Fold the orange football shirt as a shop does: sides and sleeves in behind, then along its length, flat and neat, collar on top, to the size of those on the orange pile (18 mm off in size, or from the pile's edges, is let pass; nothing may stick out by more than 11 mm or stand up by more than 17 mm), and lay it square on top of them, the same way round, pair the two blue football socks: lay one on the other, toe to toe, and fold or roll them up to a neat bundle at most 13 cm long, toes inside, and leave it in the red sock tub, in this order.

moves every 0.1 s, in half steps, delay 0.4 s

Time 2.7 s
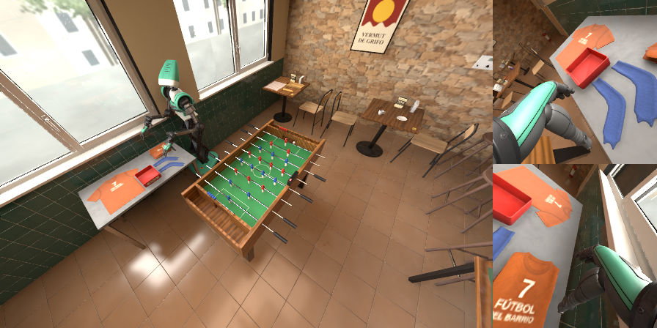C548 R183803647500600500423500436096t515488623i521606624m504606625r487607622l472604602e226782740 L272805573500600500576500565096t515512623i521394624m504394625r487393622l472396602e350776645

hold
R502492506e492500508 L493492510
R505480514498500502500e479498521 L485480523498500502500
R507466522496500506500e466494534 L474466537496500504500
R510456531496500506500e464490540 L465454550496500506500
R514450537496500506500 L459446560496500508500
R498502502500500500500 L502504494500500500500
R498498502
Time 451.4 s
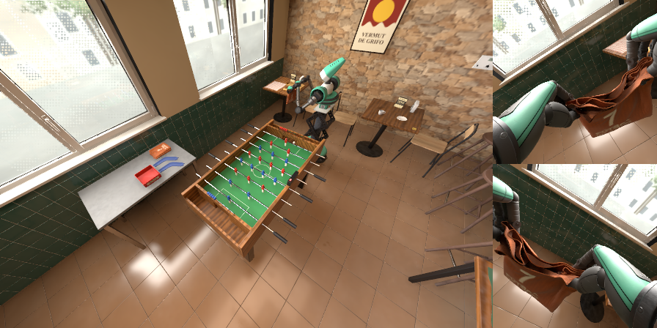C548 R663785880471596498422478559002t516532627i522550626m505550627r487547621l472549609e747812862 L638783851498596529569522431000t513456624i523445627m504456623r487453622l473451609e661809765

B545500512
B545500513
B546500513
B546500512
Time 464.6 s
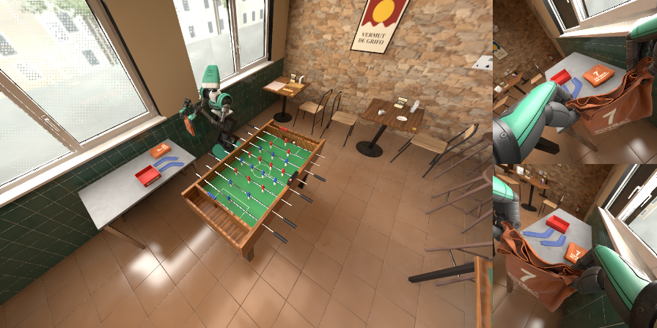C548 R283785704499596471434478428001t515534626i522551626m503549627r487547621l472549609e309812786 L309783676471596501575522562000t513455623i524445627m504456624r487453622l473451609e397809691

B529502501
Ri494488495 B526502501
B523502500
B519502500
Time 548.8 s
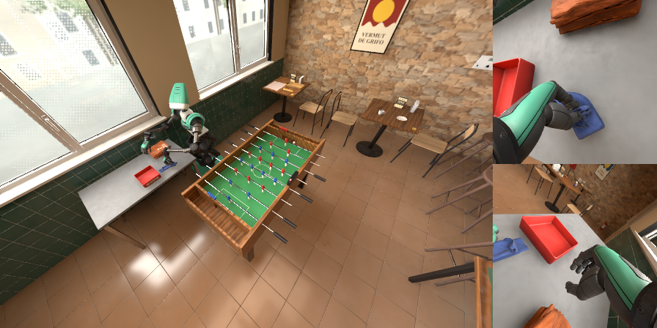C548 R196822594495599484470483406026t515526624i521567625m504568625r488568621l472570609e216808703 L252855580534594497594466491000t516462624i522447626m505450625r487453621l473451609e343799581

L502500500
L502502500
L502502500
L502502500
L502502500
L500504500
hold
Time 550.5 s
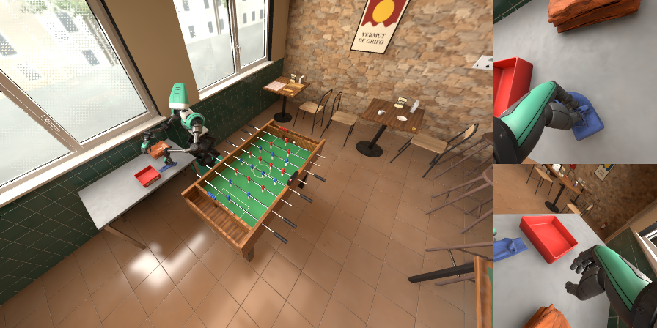C548 R196822594495599484470483406026t515526624i521567625m504568625r488568621l472570609e216808703 L253856581534594496594466491000t516461624i522447626m505450625r487453621l473451609e344800581

L507500510
L508500508
L506500506
L504500504
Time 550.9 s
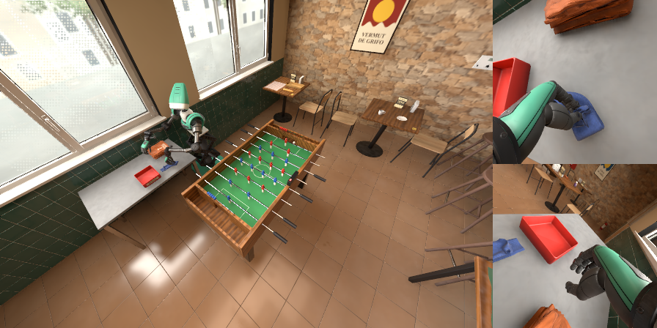C548 R196822594495599484470483406026t515526624i521567625m504568625r488568621l472570609e216808703 L256856584534594496594466491000t516462624i522447626m505450625r487453621l473451609e347799581

hold
hold
hold
hold
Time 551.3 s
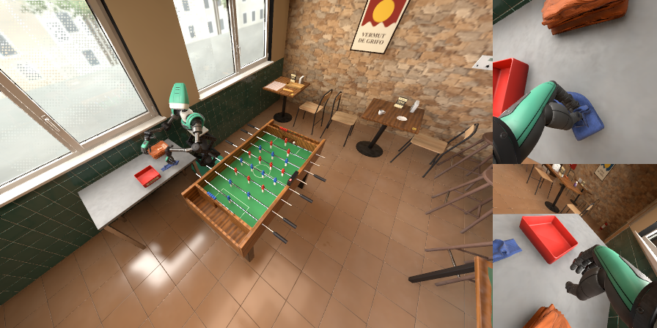C548 R196822594495599484470483406026t515526624i521567625m504568625r488568621l472570609e216808703 L257856585534594496594466491000t516462624i522447626m505450625r487453621l473451609e348799581

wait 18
Lt504464481i497523489m499508496r500498501l499498500
L500498500t502482492i499505498m499497499r500491501l499493501
Lt500505499i499491499m499487500r499484501l499482501
L500498500t500514500i499486499m501484500r500481500l500480500
L500498500t500517501i499485498m501484501l501486499
Lt500516501i499487498m500490501r501492499
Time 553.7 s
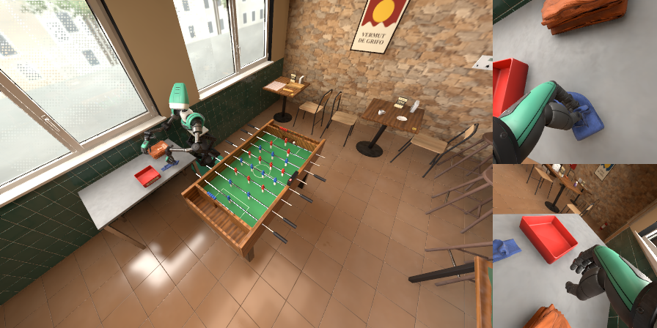C548 R196822594495599484470483406026t515526624i521567625m504568625r488568621l472570609e216808703 L257856586534594496594466491000t516461624i522447626m505450625r487453621l472451609e348799581

L500496500t500505501i500490499m500496501l501498500
L500496500t500499500r500499500
L500496500l500499500
L500496500i500499501
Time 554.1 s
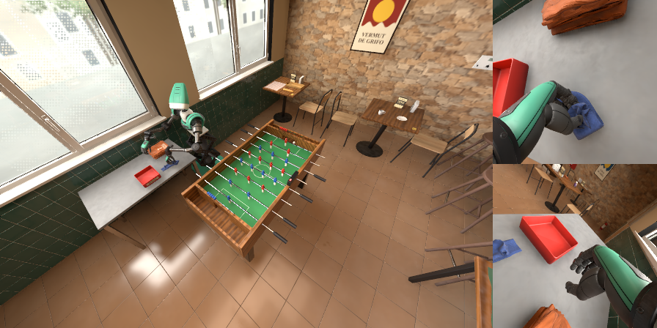C548 R196822594495599484470483406026t515526624i521567625m504568625r488568621l472570609e216808703 L257855586534594496594466491025t515474624i521433625m504433625r487433622l472431609e348799581

L500496500i500501501m500501500
Li500504501
Li500505501
L500498500i500504500
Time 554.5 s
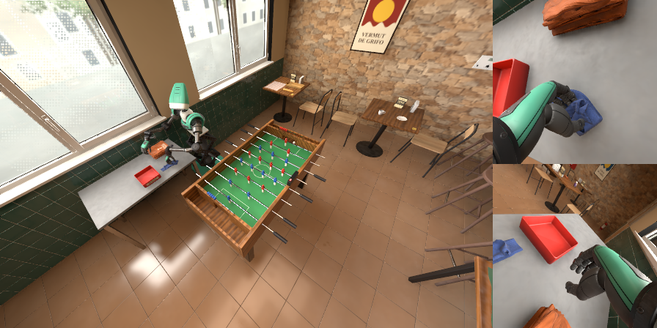C548 R196822594495599484470483406026t515526624i521567625m504568625r488568621l472570609e216808703 L257855586534594496594466491031t515475624i521427624m504431625r488431622l473429610e348799581

hold
hold
L502492502
L502484502
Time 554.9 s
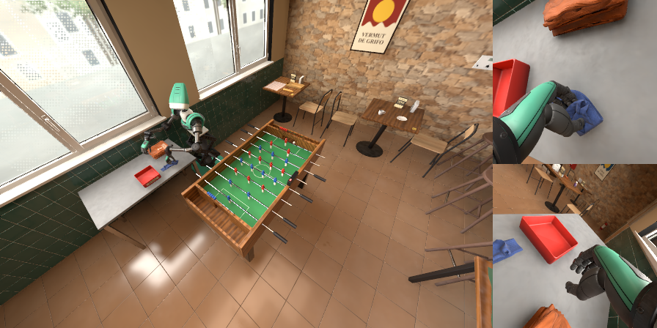C548 R196822594495599484470483406026t515526624i521567625m504568625r488568621l472570609e216808703 L257854585534594496594466491029t515475624i521429625m504432625r487431622l472429609e348799581

L500478500
L500474500
L500472500
L500472500
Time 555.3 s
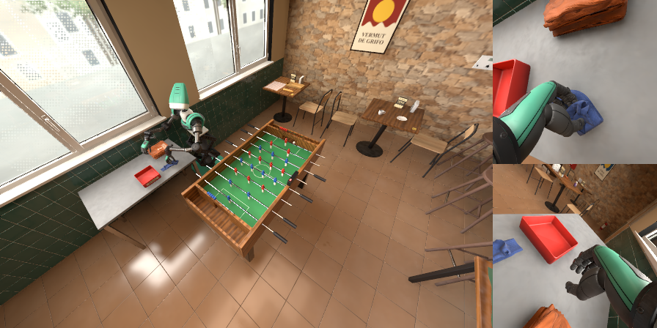C548 R196822594495599484470483406026t515526624i521567625m504568625r488568621l472570609e216808703 L257853586534594496594466491028t515475624i521432625m504432625r487431622l472429609e348798581

L500476500
L502480500
hold
L500496500
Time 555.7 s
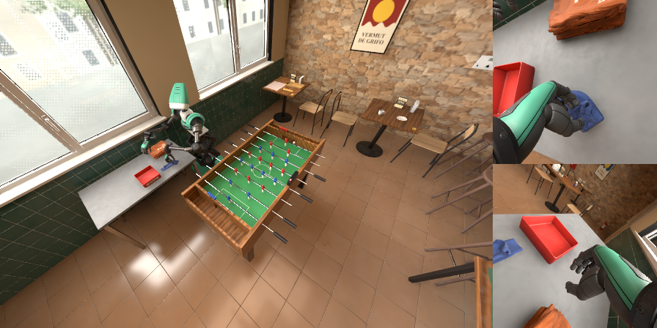C548 R196822594495599484470483406026t515526624i521567625m504568625r488568621l472570609e216808703 L257847586534594496594466491028t515475624i521432625m504432625r487431622l472429609e348797580

hold
hold
hold
L496496496500496502500t500505500i500495500m500495500r500495500l500495500
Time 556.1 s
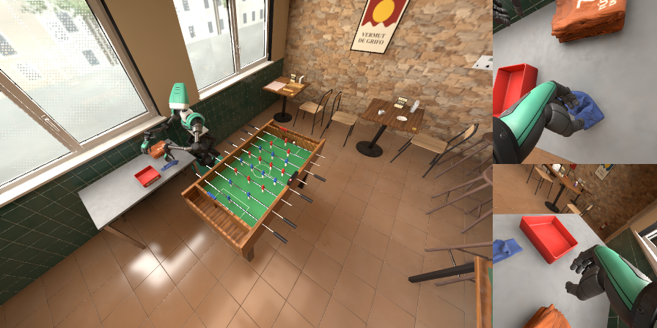C548 R196822594495599484470483406026t515526624i521567625m504568625r488568621l472570609e216808703 L257845586534594496594466491028t515475624i521432625m504432625r487431622l472429609e348796579

L492494492500488504500t500508500i500493500m500492500r500492500l500493500
L489492485500482508500r500493500
L485492483498480508500t500504500
L483490481497476510500m500499500
L481490479497474510500
L479492477499470512500
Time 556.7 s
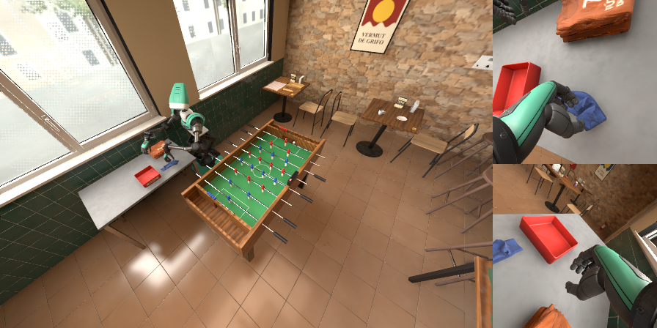C548 R196822594495599484470483406026t515526624i521567625m504568625r488568621l472570609e216808703 L256844584531595499595469498041t515481624i521426625m504425625r487424622l472423609e348796579

L477494475499468512500
L477496475497468512500
L475498475497468512500
L473500477495466512500
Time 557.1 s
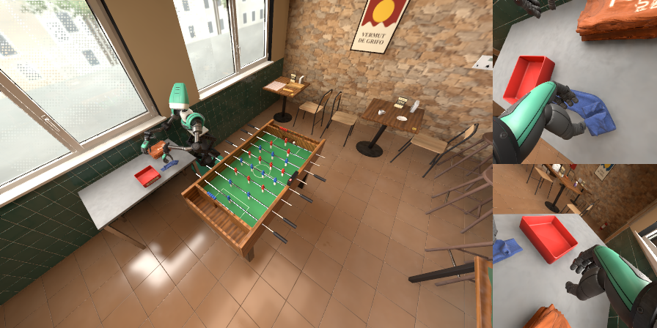C548 R196822594495599484470483406026t515526624i521567625m504568625r488568621l472570609e216808703 L251842580524597503596476517043t515482624i521425625m504424625r487424622l472422609e348797580

L473502477491466512500
L475504475492466510500
L475508477492468510500
L477510479492470510500
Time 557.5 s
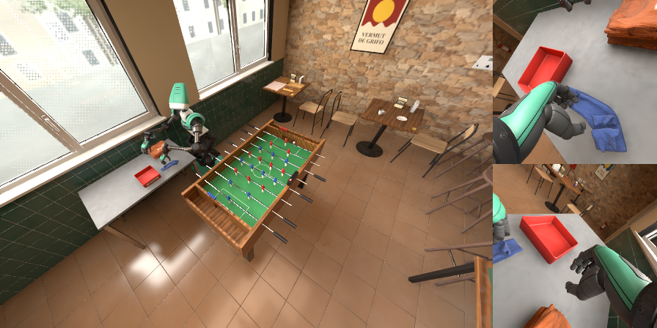C548 R196822594495599484470483406026t515526624i521567625m504568625r488568621l472570609e216808703 L246841574514599506590485541043t515482624i521425625m504424625r487424622l472422609e347798580

L479510481494472508500
L481510483494474508500
L483510485494478506500
L485510487496482506500e484504503
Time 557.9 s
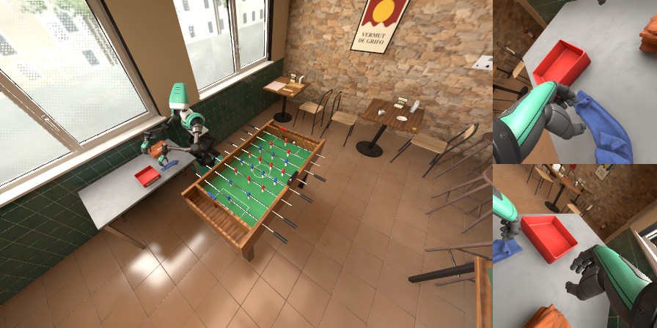C548 R196822594495599484470483406026t515526624i521567625m504568625r488568621l472570609e216808703 L240843569505600503578494562043t515482624i521425625m504424625r487424622l472422609e343801582

L489506489496486504500
L494504494498492502500
hold
hold
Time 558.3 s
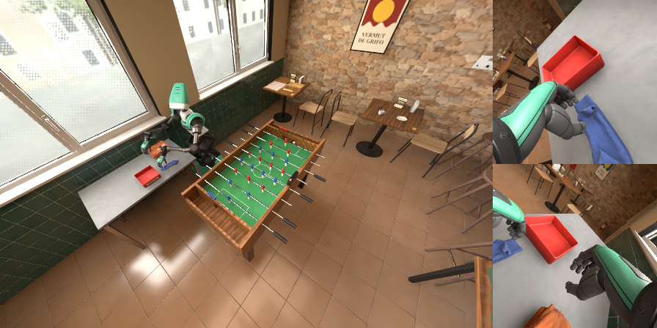C548 R196822594495599484470483406026t515526624i521567625m504568625r488568621l472570609e216808703 L236845565500600500567500574043t515482624i521425625m504424625r487424622l472422609e339804584

hold
L496506498t500499500r500504500l500503500
L494514496t500491499i500504500m500502500
L492522494500498502500t500498500i500501500r500502500l500502500
L492526494t500494500i500503500r500501500
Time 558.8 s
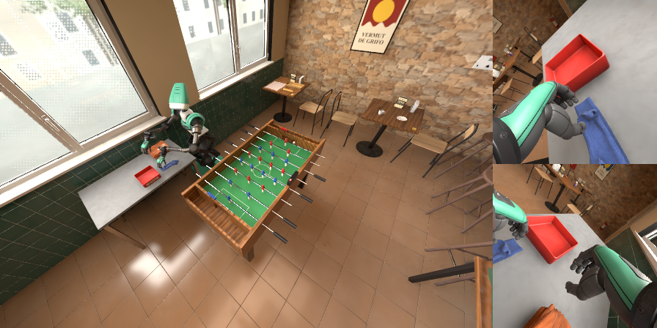C548 R196822594495599484470483406026t515526624i521567625m504568625r488568621l472570609e216808703 L235846565499600499564501577043t515482624i521425625m504424625r487424622l472422609e338804584

L496530498t501486497i500508499m500505499
L498530500t500498500i500501500m500501500
L500526498t500504500m500501500
L500518500t499509502
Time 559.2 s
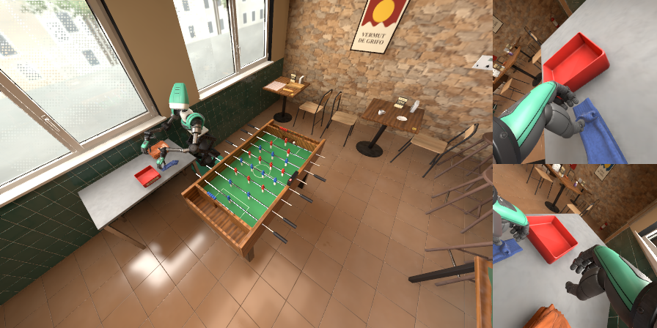C548 R196822594495599484470483406026t515526624i521567625m504568625r488568621l472570609e216808703 L233850563499600499564502577037t515478624i521427625m504426625r487427622l472425609e337805585

L500510500
hold
hold
hold
